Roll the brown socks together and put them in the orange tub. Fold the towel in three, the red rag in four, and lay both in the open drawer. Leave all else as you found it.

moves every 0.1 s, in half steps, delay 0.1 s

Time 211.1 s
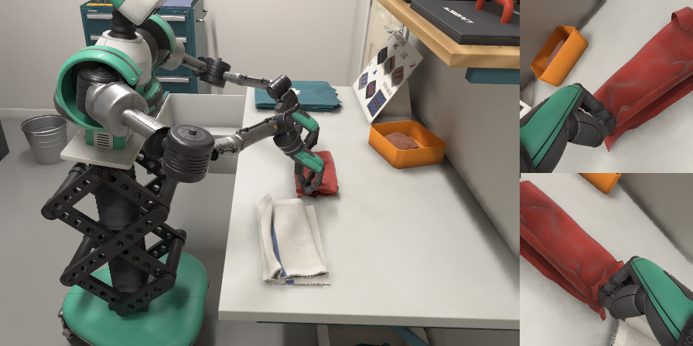C531 R537674523493600499599507510000t514542623i521549625m502547624r487546622l472549609e465611452 L538674578493600502402493517000t513459623i522451625m505450626r487453621l472451609e463634647

hold
hold
R500506498t507534480i497480489m502493496r500503500l500502501 L498504500t507466480i496521489m500511493r500497501l499498500
R500510498t504514492i499496497m501505499r500508500l498511502e502496500 L498508500t504486493i498501499m499498498r499488501l498492501
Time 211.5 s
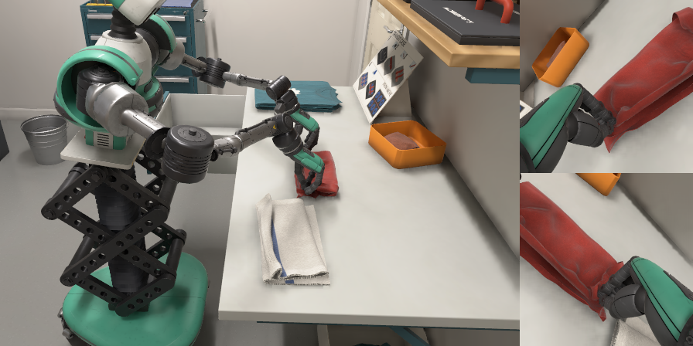C531 R537674523495600499599505510000t514542623i521549625m502547624r487546622l472549609e465611452 L539674578495600501402494517000t513459623i522451625m505450626r487453621l472451609e462634647

R498514498t502489501i501518502m500520502r499523501l499522501 L500512502t503511500i500483501m500484500r500478501l499480501
R500510496t501478502i500518500m500521502l500524500 L502510504t502526503i500473502m501480500r499475501l500479500
R500506492t503471503i499522499m501519502r500518500l502516499 L500504508t502531504i501475500m502481499r501485499
R500498486t501480501i498521498m502511500r501509499l502507499 L500496512t500518502i499480498r501493499l501492499e496490512
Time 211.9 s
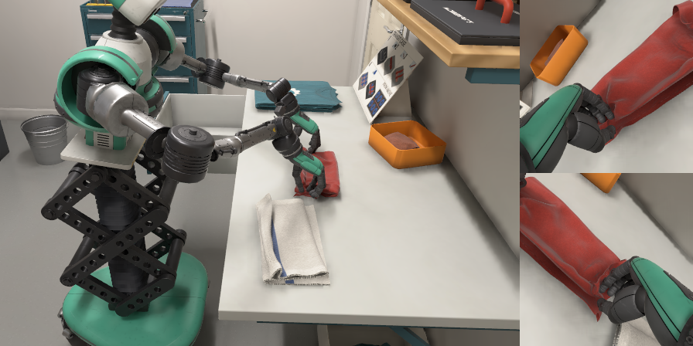C531 R537676523495600499599505510010t515536623i522559626m502563625r487565623l471568611e465611452 L539676579495600501402494517011t515464622i522440626m503437626r487434623l471434610e462635647

R500480486t500493500i498518499l501502499 L500480514t500505501i499487498r501498499l501495500
R502460488t500501500i499511499m501502500 L500458512m500499500l501496500
R500438492500498500500i500500501 L500438508498502498500t500498500i500503501m500501501
R498424492500496498500i501494501l500501500 L500424508498504498500i500506502
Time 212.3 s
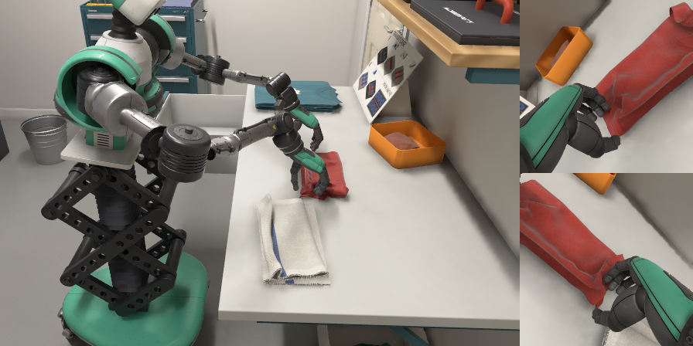C531 R537671520495600499599505510044t515519624i520582624m504573625r488574622l472575609e463609450 L539671581495600501402495517043t515481625i521419624m504425625r488426622l472425610e462633649

R498408494502492494500i501492502 L498408508498510494500i500507502
R498406494502488490500e485464480 L498404506500512492500i500504500
R500434496502490492500 L498434502500510492500
Ri500499500 L500472502
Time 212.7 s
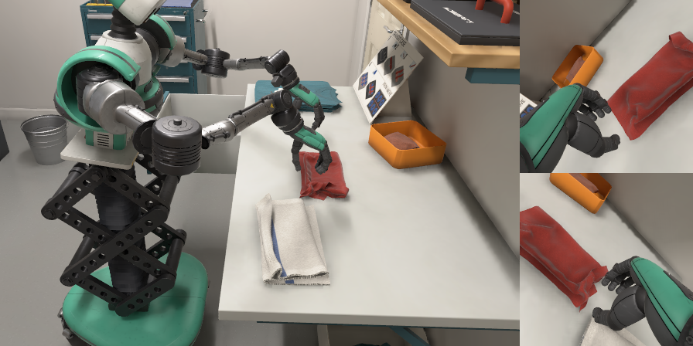C531 R537653518500600500599500516039t516520624i521574626m504573626r488574622l472576609e461603446 L539653583500600500403500523038t515480624i521427625m504427626r488426622l473424609e463627652

R500498500 L500498500
hold
hold
hold
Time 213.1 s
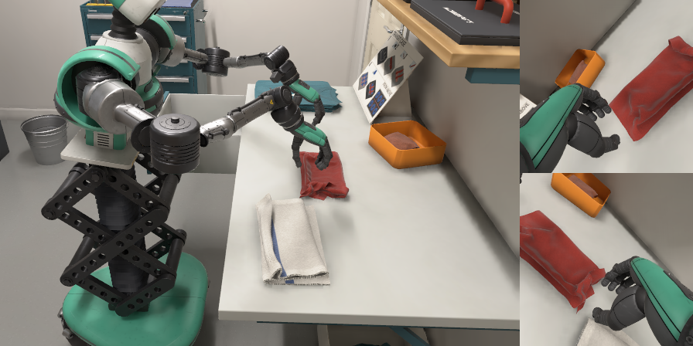C531 R537652518500600500598500517038t516520624i521573626m504573626r488574622l472576609e460602445 L539652583500600500403500524038t515480624i521427625m504427626r488426622l473424609e463626653

R502506500500504506500t499499500i500501500m500501500r500501500l500501500 L505508482500520500500t500502500i500498500m500498500r500498500l500498500
R508514498498510512500 L511518464498542500500
R510518498498512516500 L515522456498554500500
R510516496498512516500 L515522456498554500500
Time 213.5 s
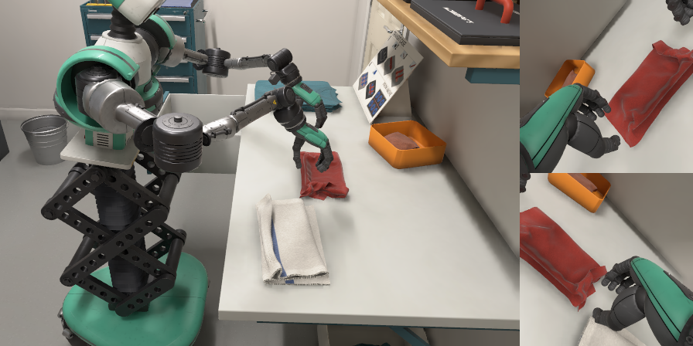C531 R537654518495600500599505513040t515520624i521574626m504574626r488574622l472577609e461602447 L540654578500600500409500542041t515481624i521425625m504425626r488424622l473422609e464627651

R510514496500512516500 L513520456498554498500
R508514496500512516500 L513518456498554498500
R508516496498512516500 L513520458500554498500
R510516496498510514500 L513520456500554498500
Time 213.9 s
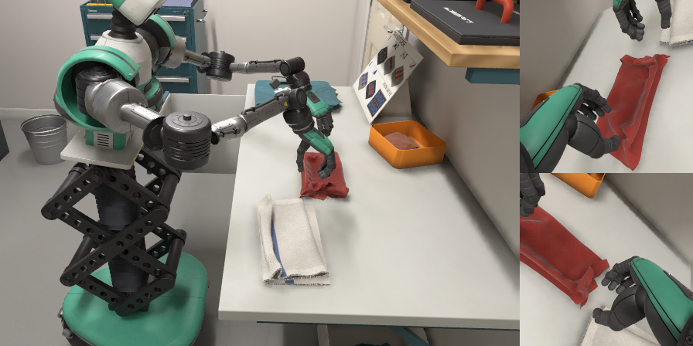C531 R539657517483599501599517504040t515519624i521574626m504574626r488575622l472577609e465603451 L543658569500600498432501574042t515482624i521425625m504425626r488424622l473422609e468628646

R510518496498510514500 L513522456498554498500
R508516496500512514500 L513520456498554498500
R508516496500512516500 L513520456500554500500
R510516496500512516500 L513520456500554500500
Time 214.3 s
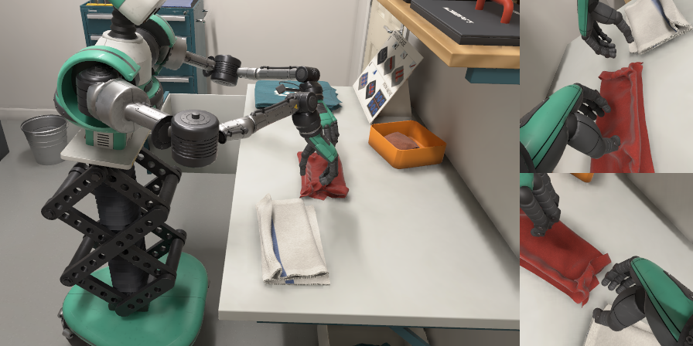C531 R540660516473596502596527496040t515519624i521574626m504574626r488575622l472577609e468604455 L546663560500600497465503594042t515482624i521425625m504425626r488424622l473422609e473628635

R510516496498512514500 L513522456500556498500
R508516496498510514500 L513520460498552498500
R504510498498506508500 L507510474498532498500
L502502490500512498500
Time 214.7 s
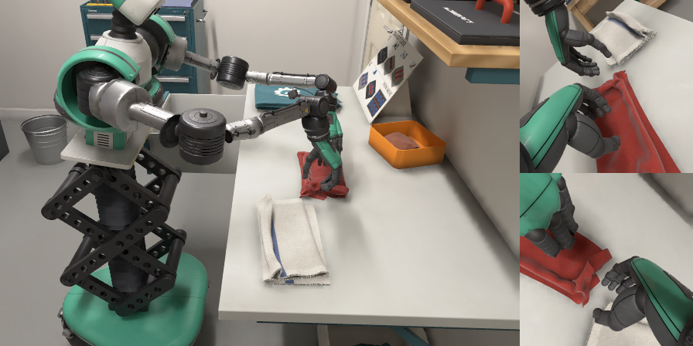C531 R542664516463593504592537489040t515519624i521574626m504574626r488575622l472577609e471605460 L549667551499600496501504600042t515482624i521425625m504425626r488424622l473422609e480624618

L500500502
R498496500500500500500
R500498500 L500500502
hold
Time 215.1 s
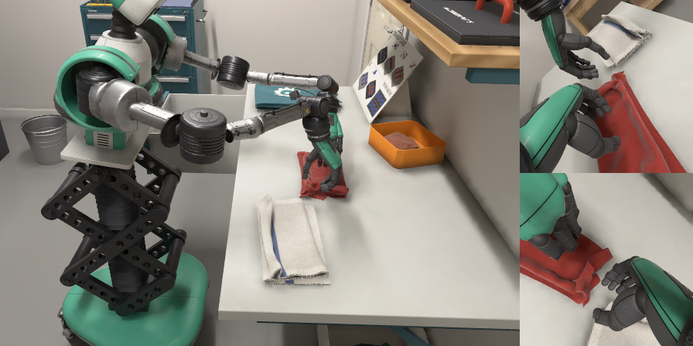C531 R542664516463593504592537489040t515519624i521574626m504574626r488575622l472577609e472605460 L549667550500600496504504600042t515482624i521425625m504425626r488424622l473422609e480623616

R500504500 L500504500
R498528500 L502526500
R496554502e500516504 L504550500
R498560502 L504554500
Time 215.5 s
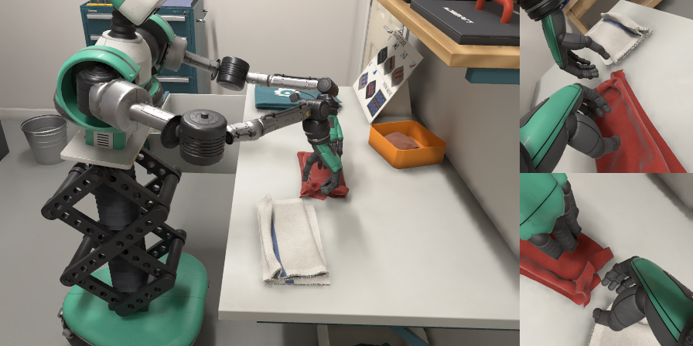C531 R542667516463593504592537489040t515519624i521574626m504574626r488575622l472577609e472606460 L549670550500600497503503600042t515482624i521425625m504425626r488424622l473422609e480624615

R500546502 L502542500500500500500
R500524500 L500522500
L498508500
R496506500
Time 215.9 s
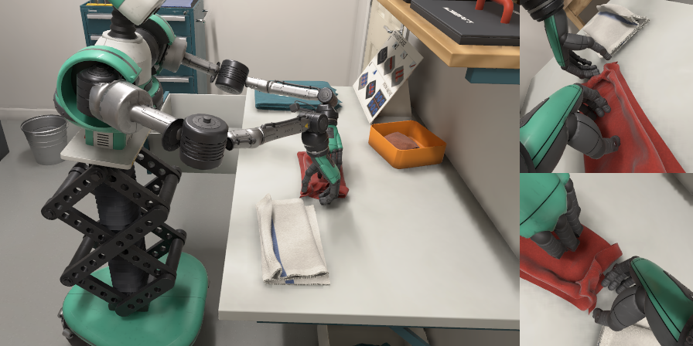C531 R542675516463593504592537489039t515519624i521572625m504574626r488575622l472577609e472609462 L550677550500600497503503600042t515482624i521425625m504425626r488424622l473422609e480626612

Ri500503500
L502506502
R496506500i501504500 L504506508
R492504498i501505501 L508506514
R490504498 L510504518
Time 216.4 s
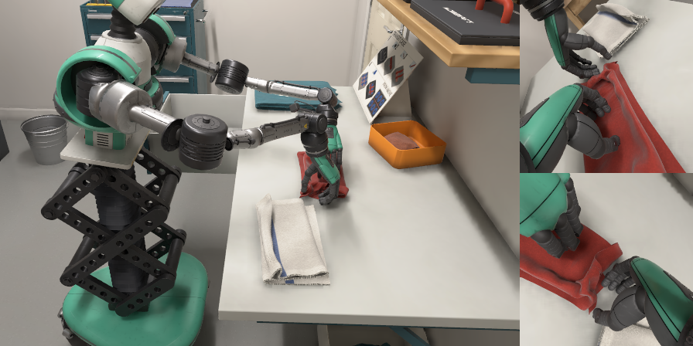C531 R542675516464593504592537489039t515519624i521572625m504574625r488575622l472577609e472609461 L550677551500600497503503600041t515481624i521425625m504425626r488424622l473422609e480626612

R490504498i500505501 L512504518t500503501
R490506500 L512504518
R488506500 L514504518t499504501
R484506500 L516504516t499505501
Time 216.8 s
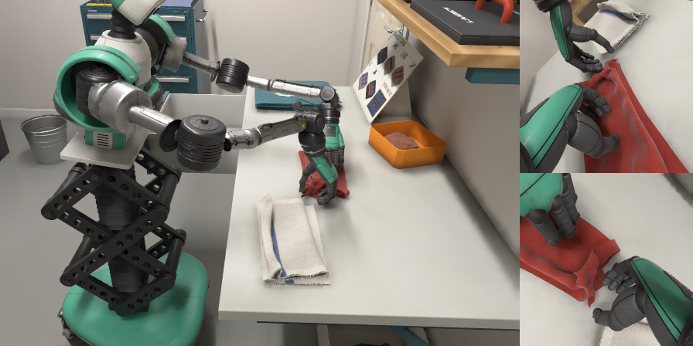C531 R540675516464593504592536489040t515519624i521574625m504574625r488575622l472577609e471609460 L552677554500600497503503600039t516479624i521425625m504425626r488424622l473422609e480624612

R482506501 L518504511
R480506501 L520506509t498505500
R482506501i500503501 L518506509
L510506508
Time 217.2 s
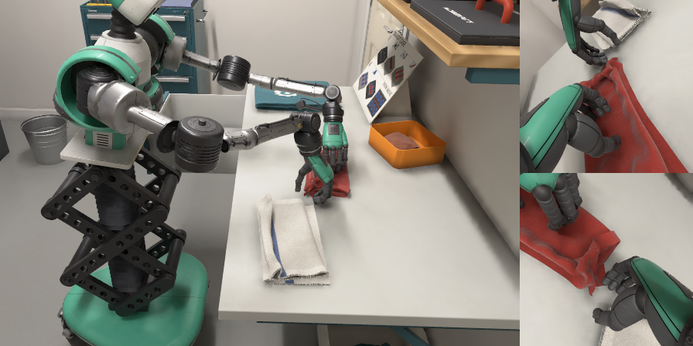C531 R537675516464593504592536489040t515519624i521575625m504574625r488575622l472577609e470609458 L555677556500600497503503600042t516481625i521425625m504425626r488424622l473422609e482620607

Lt498503500
hold
hold
hold
